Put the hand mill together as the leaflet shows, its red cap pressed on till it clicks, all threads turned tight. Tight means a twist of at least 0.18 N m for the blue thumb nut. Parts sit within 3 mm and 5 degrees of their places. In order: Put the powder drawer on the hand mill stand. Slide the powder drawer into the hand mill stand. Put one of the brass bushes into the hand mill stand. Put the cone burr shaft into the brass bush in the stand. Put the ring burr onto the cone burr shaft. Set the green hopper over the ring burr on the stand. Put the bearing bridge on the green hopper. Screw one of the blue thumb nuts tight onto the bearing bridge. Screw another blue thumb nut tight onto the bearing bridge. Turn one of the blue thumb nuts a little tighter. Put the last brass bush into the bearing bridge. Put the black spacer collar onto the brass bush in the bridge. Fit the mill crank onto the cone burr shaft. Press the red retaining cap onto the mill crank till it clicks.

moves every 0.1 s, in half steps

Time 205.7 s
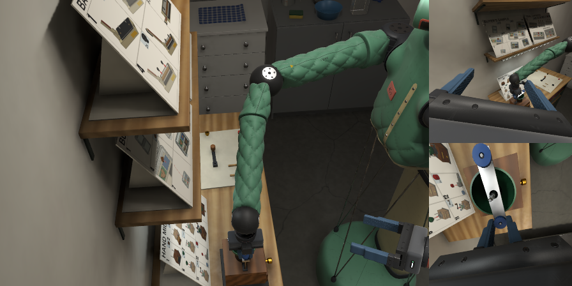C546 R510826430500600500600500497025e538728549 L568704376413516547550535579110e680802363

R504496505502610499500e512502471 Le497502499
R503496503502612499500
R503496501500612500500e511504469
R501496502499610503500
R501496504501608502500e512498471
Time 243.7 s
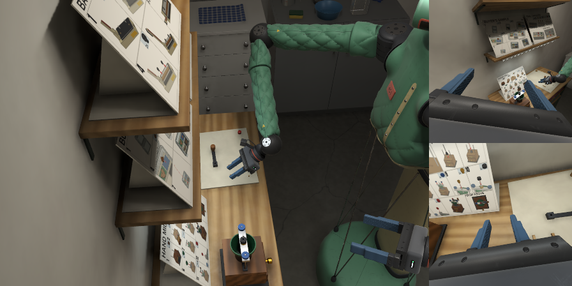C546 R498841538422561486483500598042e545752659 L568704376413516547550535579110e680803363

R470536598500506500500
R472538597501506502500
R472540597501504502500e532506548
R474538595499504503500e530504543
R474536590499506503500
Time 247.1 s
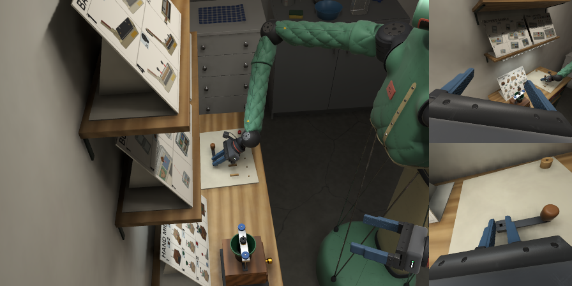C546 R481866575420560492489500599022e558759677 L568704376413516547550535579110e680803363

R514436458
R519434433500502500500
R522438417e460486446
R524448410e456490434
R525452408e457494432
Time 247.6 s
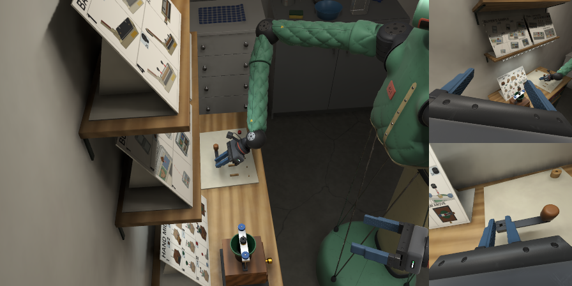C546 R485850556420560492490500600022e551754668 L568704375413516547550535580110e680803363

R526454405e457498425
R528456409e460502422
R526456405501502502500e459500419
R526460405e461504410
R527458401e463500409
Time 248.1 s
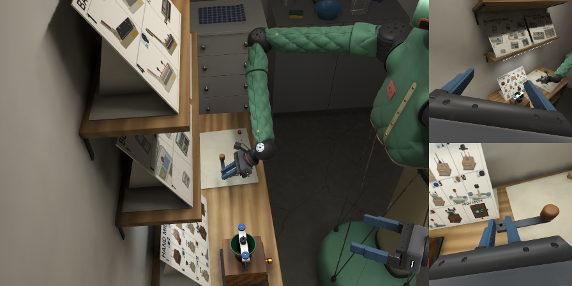C546 R492839530420559493491500600022e541754648 L568704376413516547550535579110e680803363

R526458404
R526462405
R528462403
R528462405
R526462405e480498397
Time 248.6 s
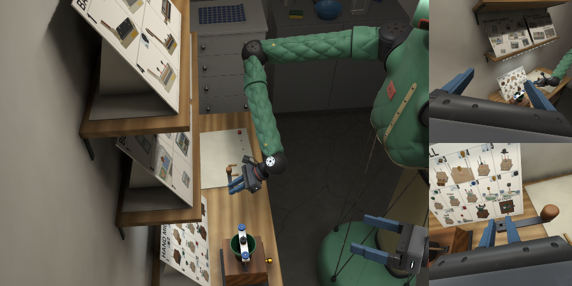C546 R499829503420559494492499600022e533754625 L568704375413516547550535579110e680802363

R527462401500502500500e482498392
R526464404e488502397
R528464403e492502397
R528464405e496500396
R528464403498500501500e500500395
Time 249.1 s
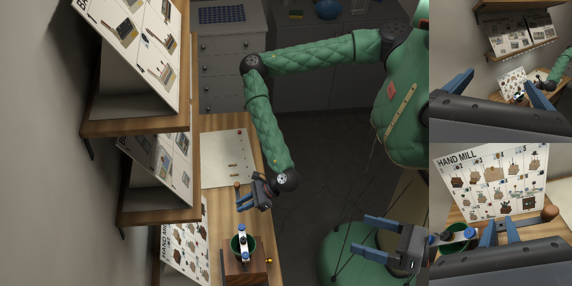C546 R506820475420559494493499600022e530752598 L568704375413516547550535579110e680802363

R528466405
R528466405
R526468405
R523474421
R518478440
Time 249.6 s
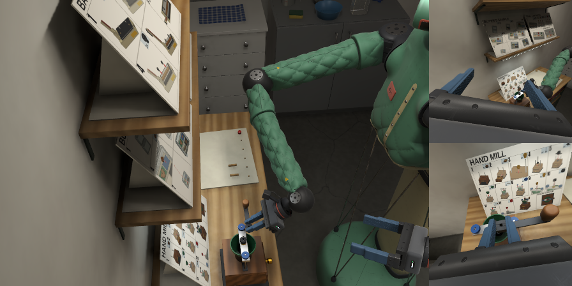C546 R513813449420559494493500600022e532752574 L568704375413516547550535579110e680802363

R512488471
hold
R501496504500502500500
R501496504
hold
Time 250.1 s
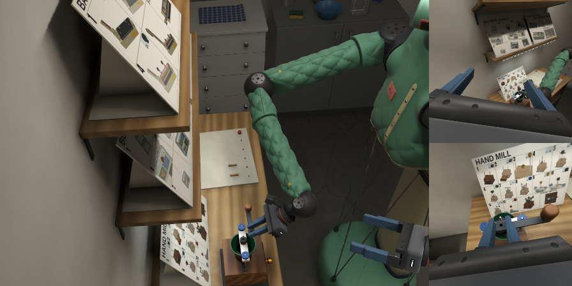C546 R514811445420560495494500600022e533752569 L568704376413516547550535579110e680802363

hold
hold
hold
hold
hold
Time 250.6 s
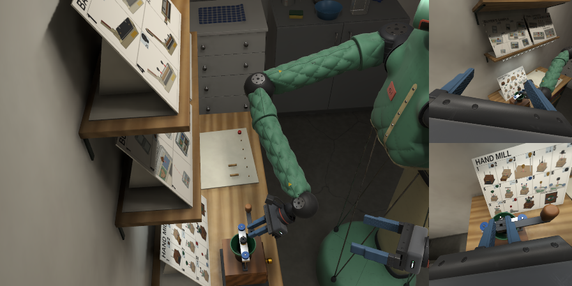C546 R514812445420560495494500600022e533752569 L568704376413516547550535579110e680802363

R490496501
R477496499
R472496498500498500500
R475498500
R484498501
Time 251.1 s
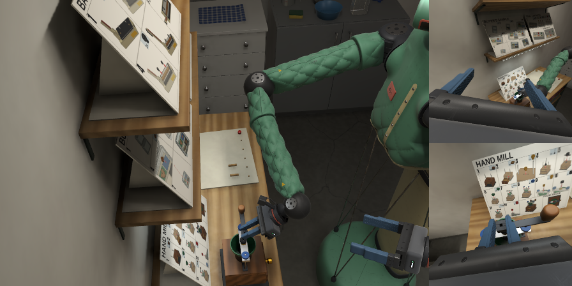C546 R507812444420560494493500600022e533752570 L568704376413516547550535579110e680802363

R492498502
hold
R503498503
R503500501
R503502501
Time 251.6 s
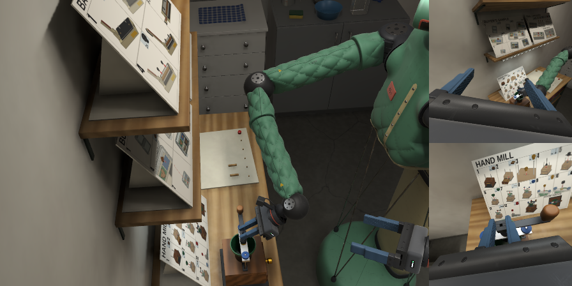C546 R507813444420560494493500600022e533752570 L568704376413516547550535579110e680802363

R503502503
R503502503
hold
hold
hold
R503500503
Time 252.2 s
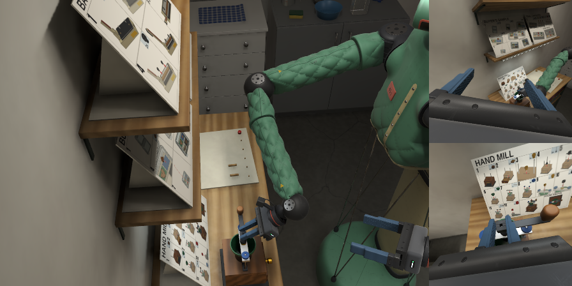C546 R507813444420560494493500600022e533752570 L568704376413516547550535579110e680802363

R501504504
R501504502
hold
R503500503
R503500503
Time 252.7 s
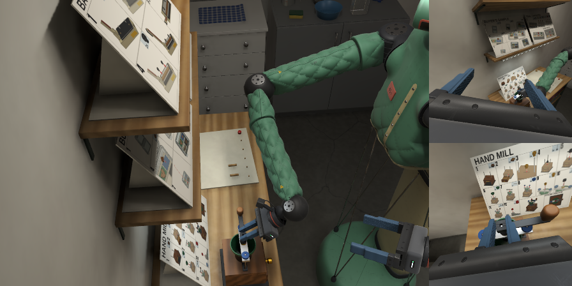C546 R507815444420560494493500600022e533753570 L568704376413516547550535579110e680802363

R503502503
R503502503
hold
hold
R501496502
hold
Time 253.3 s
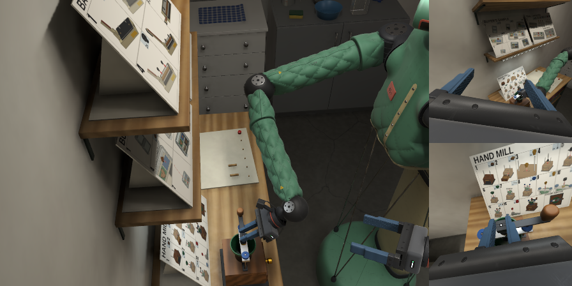C546 R507816444420560494493500600022e534754570 L568704376413516547550535579110e680802363

hold
R503504503
R503510503
R503508501
R501504502501498502516
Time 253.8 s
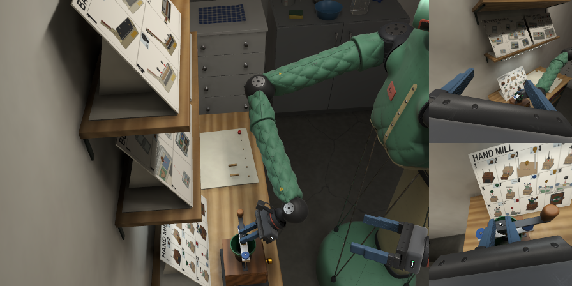C546 R507818444420560494493500600022e534755569 L568704376413516547550535579110e680802363

hold
R503498503500500500500
hold
hold
hold
R520488504
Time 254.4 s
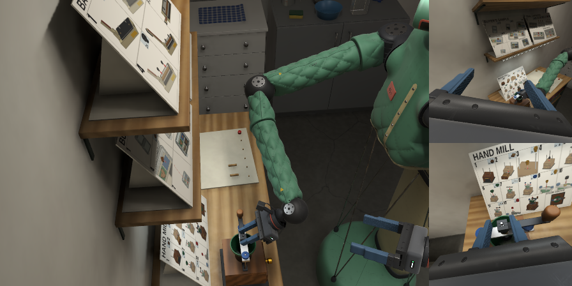C546 R507819444420559494492500600038e534755569 L568704376413516547550535579110e680802363

R541480510500500500503
R549474528e497492505
R542474554500502500500e492488528
R534480581500504500500
R526492601
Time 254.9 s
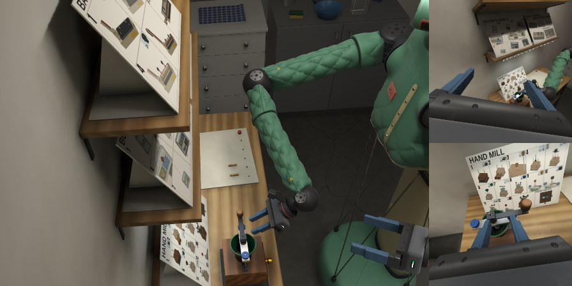C546 R517813454420559495493500600041e532752578 L569704375413516547550535579110e680802363

R518502608499504498500
R511508608
R509514608
R508518609502504499500
R506520609
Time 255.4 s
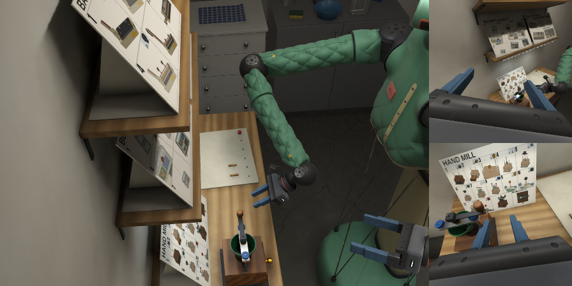C546 R520816484420560496496500600041e531753604 L568704376413516547550535579110e680802363

R504522606500504500500e508502584
R503524606e511500587
R501524609499504498500e516502589
R502526604
R502526604500504500500
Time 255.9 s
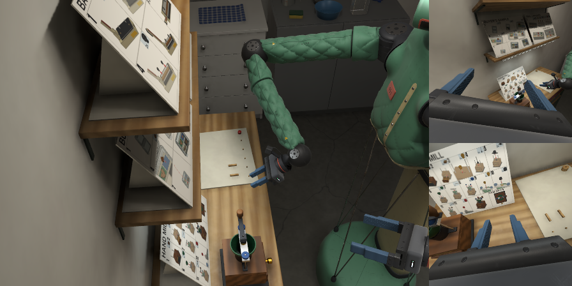C546 R520823512421561498498501600041e534753630 L568704376413516547550535579110e680802363

R500528605
R499526601502502499500
R499526603502504499500e531496585
R500528605e536494585
R500530605500504500500e541496588
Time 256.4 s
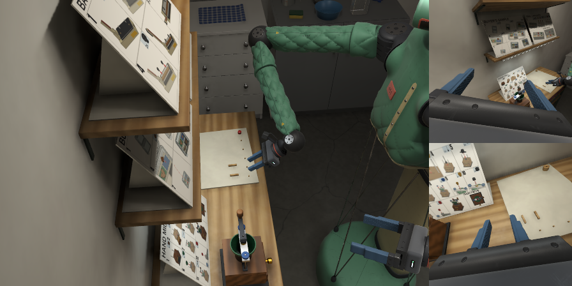C546 R520831540421561501501500600041e544753655 L568704376413516547550535579110e680803363

R499530608e546496586
R497528604499502498500e550496583
R498530606499504498500e552492582
R499530603
R499528601500502500500
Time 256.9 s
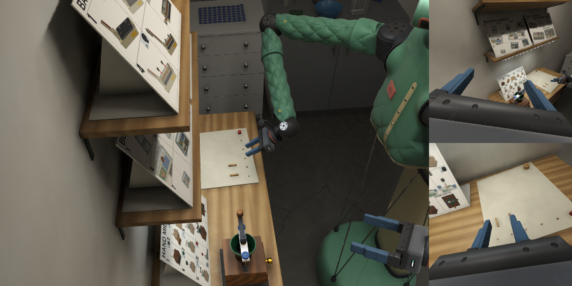C546 R519840568421561503504500600041e558751680 L568704376413516547550535579110e680802363

R498532606500504500500
R497530604e558492563
R499532603500502500500e557486560
R499530601500502500500e570504562
R499530603500504500500e585518567
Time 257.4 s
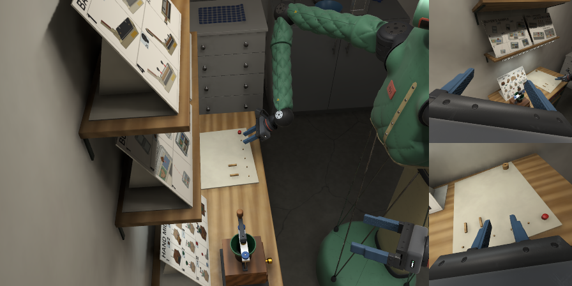C546 R518849596421561505507500600041e577750700 L568704376413516547550535579110e680803363

R500532605e577508557
R500530605500504500500
R499530601
R501524582500502500500
R502516560
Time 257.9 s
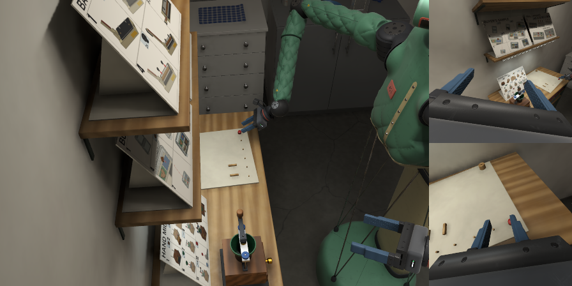C546 R517858622422562507509500600041e597749714 L569704376413516547550535579110e680803363

R501508535
R500502515
hold
hold
R503498501
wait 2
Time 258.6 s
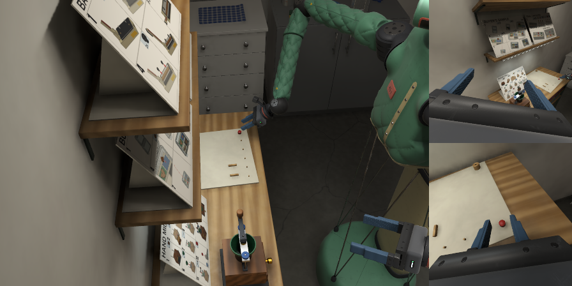C546 R517859627422562508510500600041e600749715 L568704376413516547550535579110e680803363

hold
hold
R501500502
hold
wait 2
R492512502
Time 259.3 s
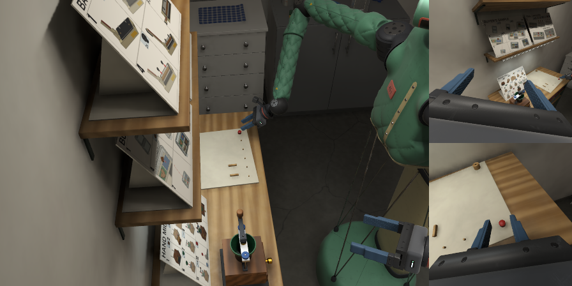C546 R517860627422562508510500600041e600749715 L568704376413516547550535579110e680803363

R484528503e469510481
R482538504
R482538504
R489530504
R494518502
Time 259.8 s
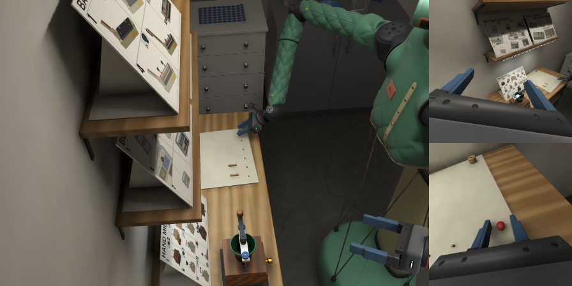C546 R512869628422562508510500600041e594753711 L568704376413516547550535579110e680803363

R499506503
hold
R503498503500500500460
hold
R501498502
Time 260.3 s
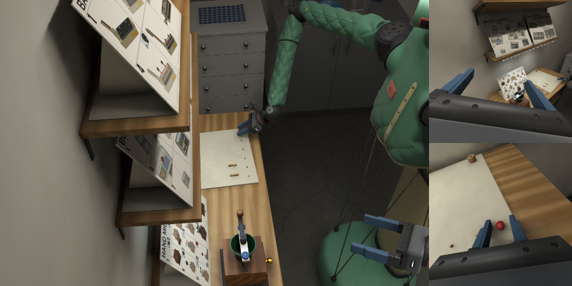C546 R512870628422562508510500600027e594753711 L568704376413516547550535579110e680803363

hold
hold
hold
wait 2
R503486501
R501474497
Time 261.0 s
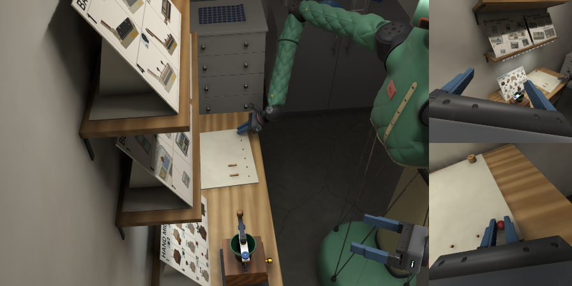C546 R512869628422562508510500600017e594753711 L568704376413516547550535579110e680803363

R500460479
R498450454500496500500
R499452431499494498500e461490477
R499454412499492498500e444494461
R500458401499492498500e437500455
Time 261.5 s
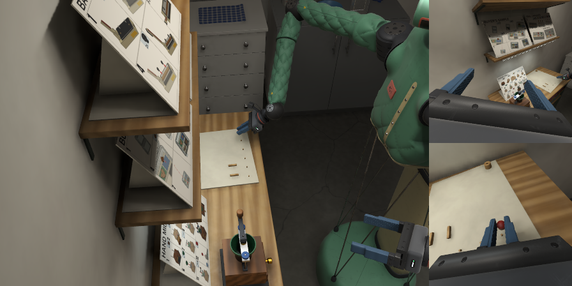C546 R511857613422563504506500600017e588750708 L569704376413516547550535579110e680803363

R502462401500494500500e436506451
R504466402500494500500e435508447
R506466401500492500500e433506442
R508466399499492498500
R508466399499492498500
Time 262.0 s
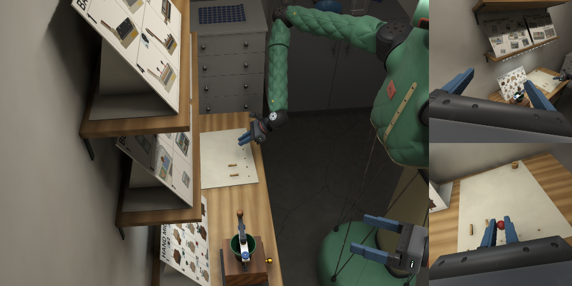C546 R512848585423563499499500600017e571751694 L568704376413516547550535579110e680803363

R506468401500494500500
R506468401500494500500e434504426
R508468399500492500500e435500420
R508468401500492500500e441504420
R510468400498494501500e445508419
